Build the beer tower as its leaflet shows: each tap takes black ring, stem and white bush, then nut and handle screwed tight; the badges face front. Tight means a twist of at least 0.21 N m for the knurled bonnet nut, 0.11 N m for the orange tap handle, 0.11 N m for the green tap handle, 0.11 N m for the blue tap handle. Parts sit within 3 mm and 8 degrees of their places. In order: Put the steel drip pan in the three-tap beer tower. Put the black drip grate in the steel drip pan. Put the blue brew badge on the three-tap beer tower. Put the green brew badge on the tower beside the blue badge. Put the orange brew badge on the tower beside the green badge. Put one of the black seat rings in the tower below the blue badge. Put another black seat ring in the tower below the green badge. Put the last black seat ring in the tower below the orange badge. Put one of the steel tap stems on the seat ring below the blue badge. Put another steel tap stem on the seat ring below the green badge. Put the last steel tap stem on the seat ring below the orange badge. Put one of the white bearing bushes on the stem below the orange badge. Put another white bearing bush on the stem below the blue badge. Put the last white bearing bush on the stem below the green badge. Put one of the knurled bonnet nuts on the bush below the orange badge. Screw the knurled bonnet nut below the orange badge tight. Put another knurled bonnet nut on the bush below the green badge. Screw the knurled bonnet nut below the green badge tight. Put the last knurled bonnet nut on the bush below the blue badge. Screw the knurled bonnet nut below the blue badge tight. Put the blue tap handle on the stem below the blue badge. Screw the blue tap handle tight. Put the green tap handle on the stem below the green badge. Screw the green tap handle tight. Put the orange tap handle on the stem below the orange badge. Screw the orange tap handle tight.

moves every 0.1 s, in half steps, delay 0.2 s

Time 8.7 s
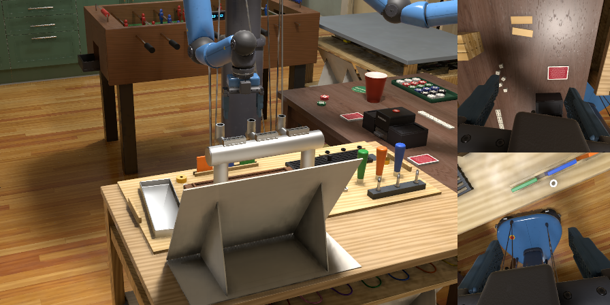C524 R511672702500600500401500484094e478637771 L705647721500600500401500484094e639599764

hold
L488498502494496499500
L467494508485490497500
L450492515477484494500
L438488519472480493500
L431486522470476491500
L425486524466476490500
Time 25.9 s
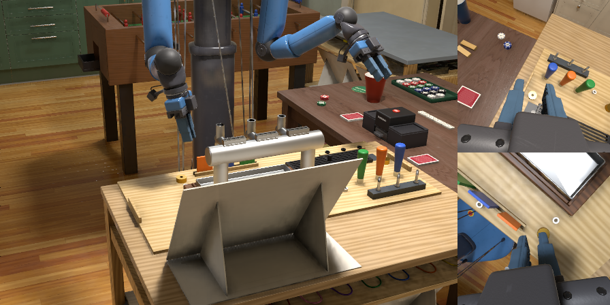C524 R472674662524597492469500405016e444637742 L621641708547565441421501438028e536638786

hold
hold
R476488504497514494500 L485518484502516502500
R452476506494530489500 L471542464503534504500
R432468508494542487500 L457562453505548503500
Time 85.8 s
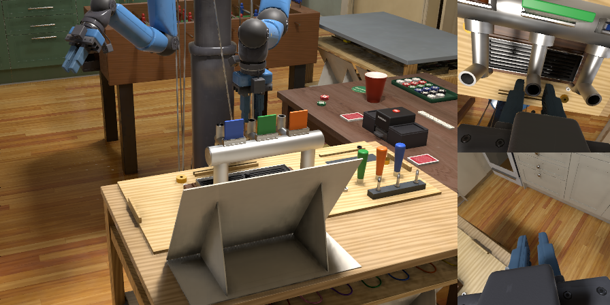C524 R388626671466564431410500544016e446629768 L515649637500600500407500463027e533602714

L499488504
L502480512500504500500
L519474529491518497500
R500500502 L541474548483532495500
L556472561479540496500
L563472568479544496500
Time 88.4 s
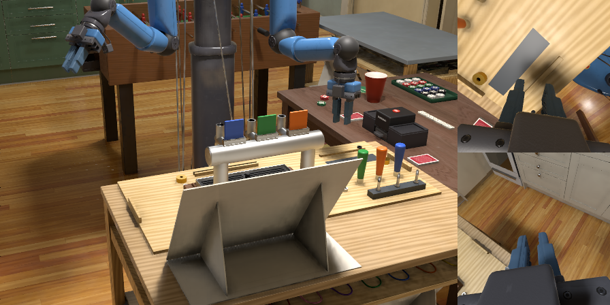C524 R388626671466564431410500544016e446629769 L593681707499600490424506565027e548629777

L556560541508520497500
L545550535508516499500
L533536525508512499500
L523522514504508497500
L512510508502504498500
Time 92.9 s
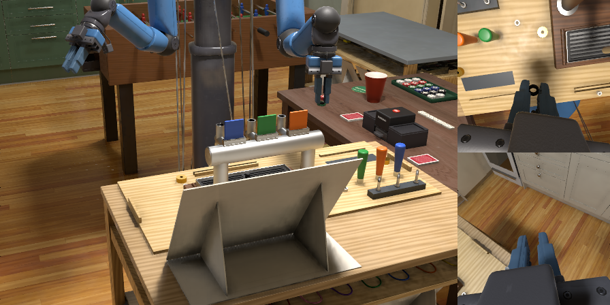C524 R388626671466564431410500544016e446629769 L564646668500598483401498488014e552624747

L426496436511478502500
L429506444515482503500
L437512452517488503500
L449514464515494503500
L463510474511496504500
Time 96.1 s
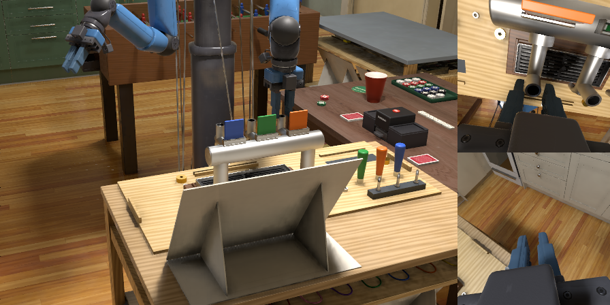C524 R388626671466564431410500544016e446629769 L537648645500600500407500463028e543610722

L580474504472500489500
L596482505467500486500
L598504503469500487500
L591536500476500490500
L582560495482500493500
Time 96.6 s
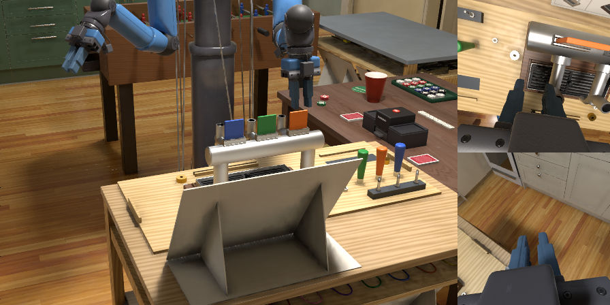C524 R388626671466564431410500544016e446629769 L555642645509597478407500463028e549617733

L574570491489500494500
L571574489491500495500
L571574489493500497500
L574574491495500497500
L573572489496500499500
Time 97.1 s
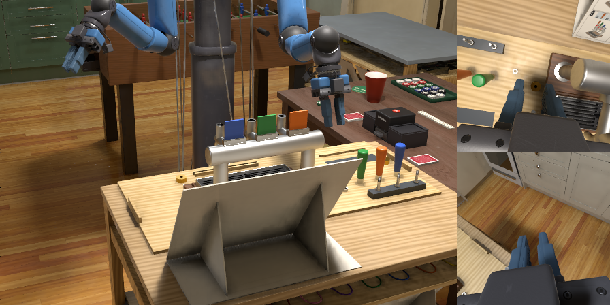C524 R388626671466564431410500544016e446629769 L577660643514593465407500463028e555621740

L573572487496500499500
L573570485
L569566486498500498500
L559558489498500498500
L546544494
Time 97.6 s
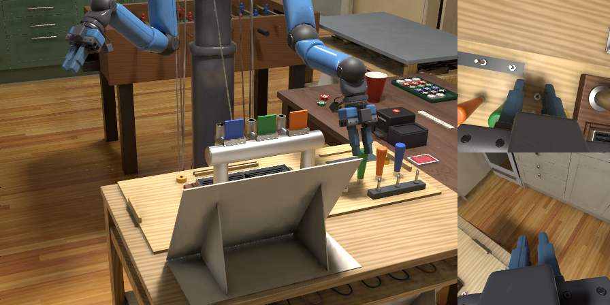C524 R388626671466564431410500544016e446629769 L597679639515591462407500463028e563617735

L532530494498500500500
L517516495
L506506499
hold
hold
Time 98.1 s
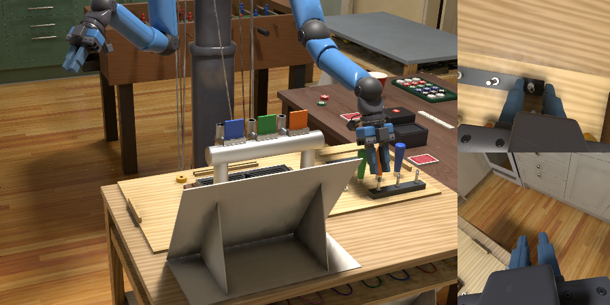C524 R388626671466564431410500544016e446629769 L607689637515591461407500463028e567613731

hold
L500510500500500500496
L500520502
L500522502
L500522500
L500520500
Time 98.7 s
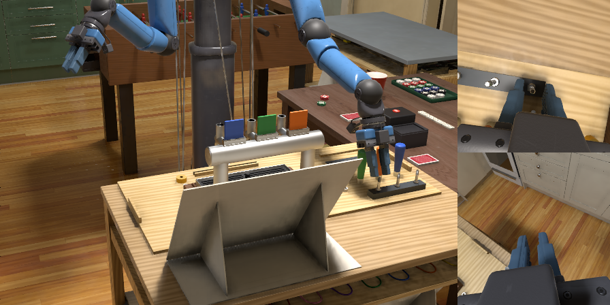C524 R388626671466564431410500544016e446629769 L607692638515591461407500463024e568613730

L498518500
hold
L500502500
hold
L500500502
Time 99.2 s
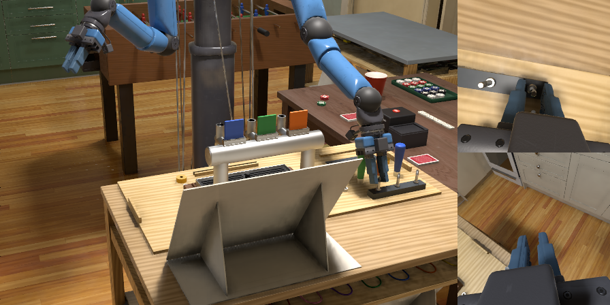C524 R388626671466564431410500544016e446629769 L607696638515591461407500463024e569611728

L500500502500500498476
L500500500
hold
hold
hold
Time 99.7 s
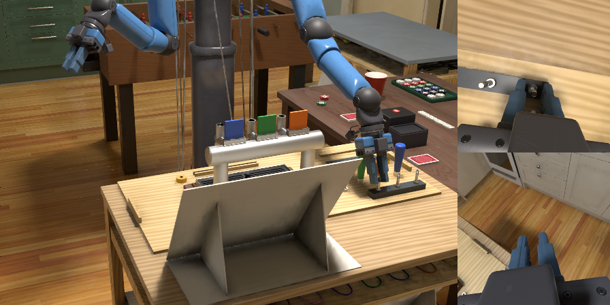C524 R388626671466564431410500544016e446629769 L607696638516591461407501463024e568611728

hold
hold
hold
L500494500
L500472500
L496450501
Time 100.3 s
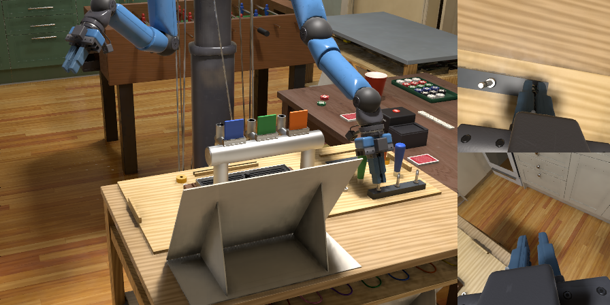C524 R388626671466564431410500544016e446629769 L607696638516591461407500463006e568611728

L476442502
L454440504
L440434505
L434428506
L430426504
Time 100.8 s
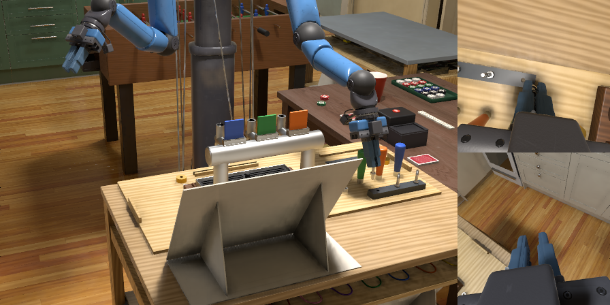C524 R388626671466564431410500544016e446629769 L598680638516591461407500463006e562618736

L430426504500500502500
L430428504
L429428502
L425430501
L423432500
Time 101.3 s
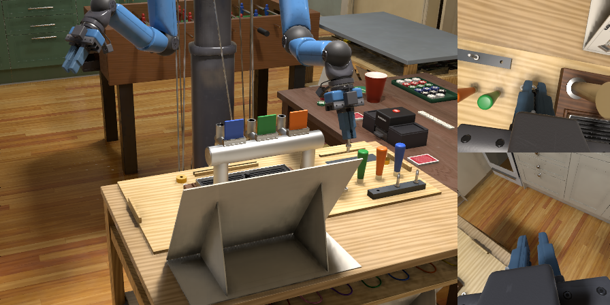C524 R388626671466564431410500544016e446629769 L579660640516591461407500463006e555621740

L420438494
L417440490
L415444489
L414448487
L410456484
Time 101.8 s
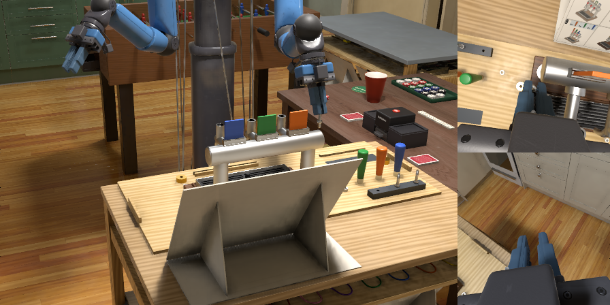C524 R388626671466564431410500544016e446629769 L557643639516591461407500463006e547619736

L407464482
L406474484
L403482483
L401492483
L401500483
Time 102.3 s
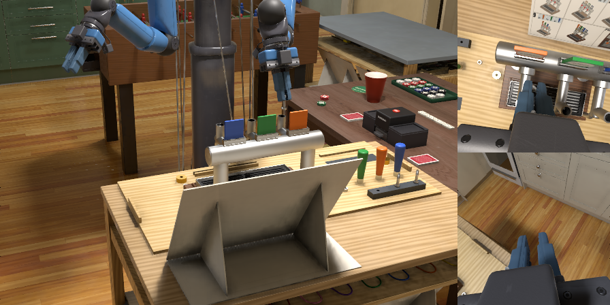C524 R388626671466564431410500544016e446629769 L532634634516591461407500463006e537614728

L401508483
L403512483
L412514487
L427512489
L446508491
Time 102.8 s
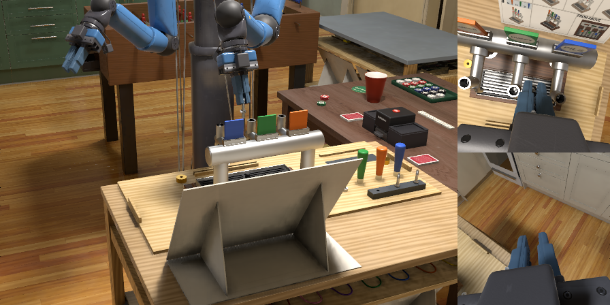C524 R388626671466564431410500544016e446629769 L505636630516591461407500463006e524607723

L460504493
L477502496
L487502498
hold
L498500500
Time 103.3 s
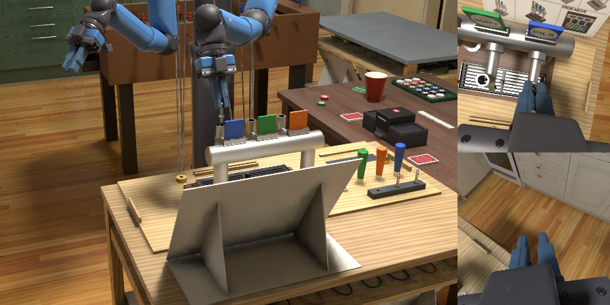C524 R388626671466564431410500544016e446629769 L495638628516591461407500463006e520604721

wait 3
L500504502
L498508502
L498510502
L500510500
L500512500
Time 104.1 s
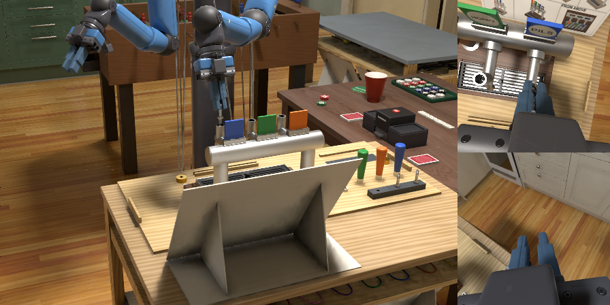C524 R388626671466564431410500544016e446629769 L495639628515591461407500463006e519604721

L500510500
L500510502
L500510502
L500510500
L500510500
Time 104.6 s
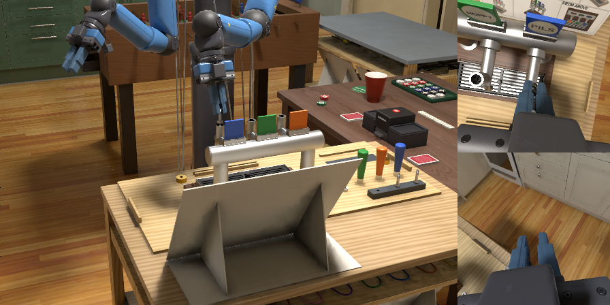C524 R388626671466564431410500544016e446629769 L495642628516591461407500463006e520604722

L500510500
L500512502
L500510500
L500510500
hold
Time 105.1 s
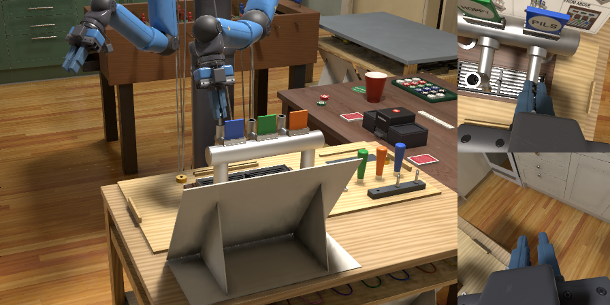C524 R388626671466564431410500544016e446629769 L495646628516591461407500463006e520605722

hold
L500500502500500500517
hold
hold
hold
hold
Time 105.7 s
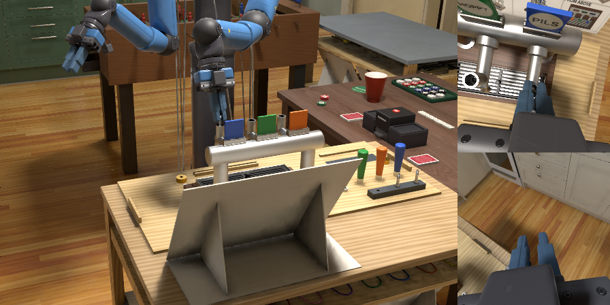C524 R388626671466564431410500544016e446629769 L495647628515591461407500463009e520605723

hold
L500498498
L504494489
L508490478
L513484471
L518480466
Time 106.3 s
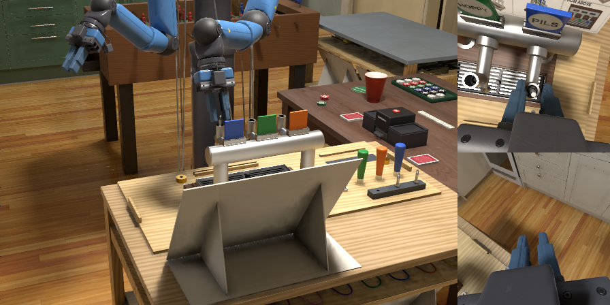C524 R388626671466564431410500544016e446629769 L495646627516591461407500463023e520603721

L537470471498500500500
L561462479496500501500
L583456485496500501500
L594454489496500501500
L600464501
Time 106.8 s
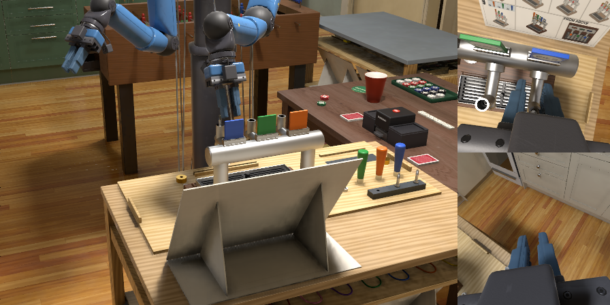C524 R387626671466564431410500544016e446629769 L506638619515590460407499463023e525602717

L603476510
L603486520
L603496530
L602502535502500498500
L602504537
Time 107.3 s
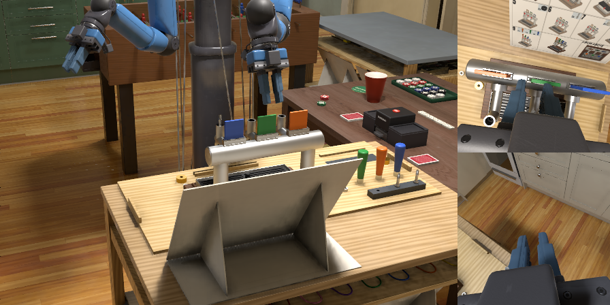C524 R388626671466564431410500544016e446629769 L537631622515590458407498463023e539608720

L600510537502500500500
L600516537504500499500
L599526533
L595538530502498500500
L590552527
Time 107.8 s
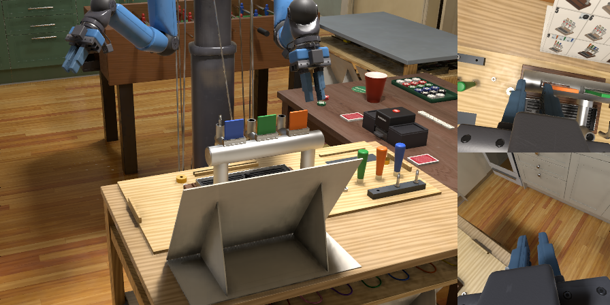C524 R388626671466564431410500544016e446629769 L562634631515590460407499464023e551614728

L585560521
L578568517
L576574515
L574576515
L572578514
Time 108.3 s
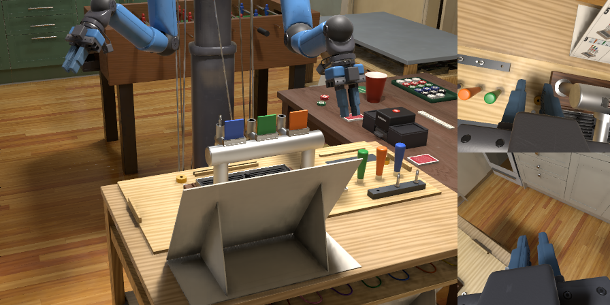C524 R388626671466564431410500544016e446629769 L586650637515591461407500463023e559618735

L572578514
L573576513
L573576513
L571576512
L563568511
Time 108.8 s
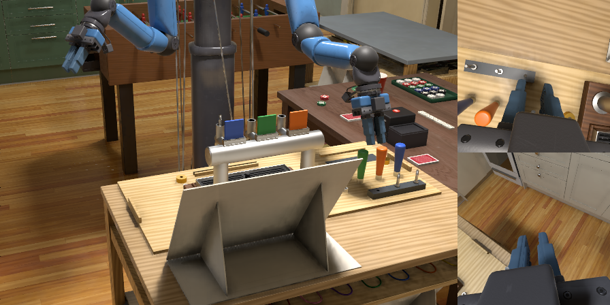C524 R388626671466564431410500544016e446629769 L606672641515591461407499463023e566617737

L554556509
L540540507
L525526506
L513512502
hold
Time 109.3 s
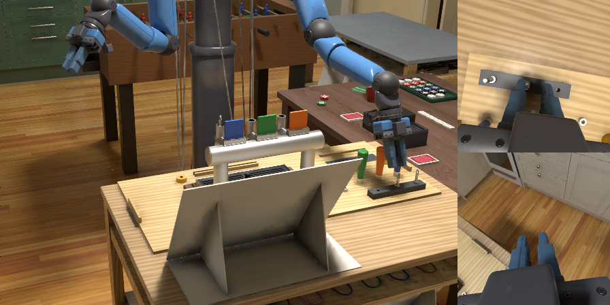C524 R388626671466564431410500544016e446629769 L621688643515591461407499463023e574613733

hold
hold
L500510500
L500520502
L500522502
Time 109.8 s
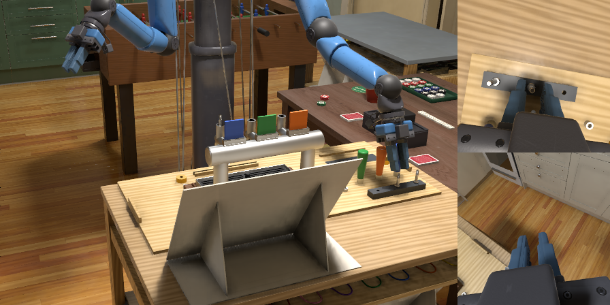C524 R388626671466564431410500544016e446629769 L622690644515591461407500463023e574612732

L500522500
L500522500
L498518500
L498510500
hold
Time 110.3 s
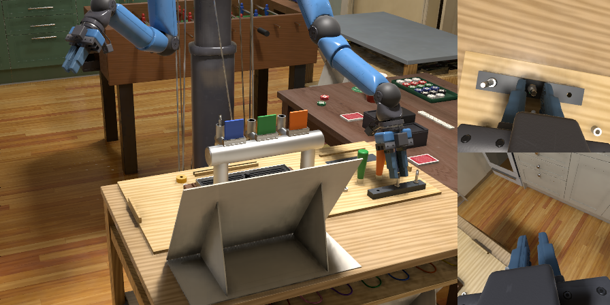C524 R388626671466564431410500544016e446629769 L622696644516591461407500463023e576610730

hold
L500500502500500500476
hold
hold
hold
hold
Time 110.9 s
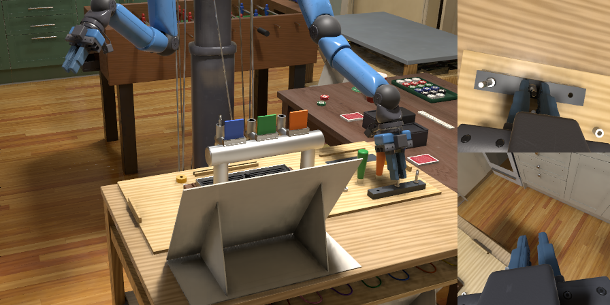C524 R388626671466564431410500544016e446629769 L622696644516591461407500463007e576610730

hold
L500494500
L500474500
L496452499
L471444499
L443448500
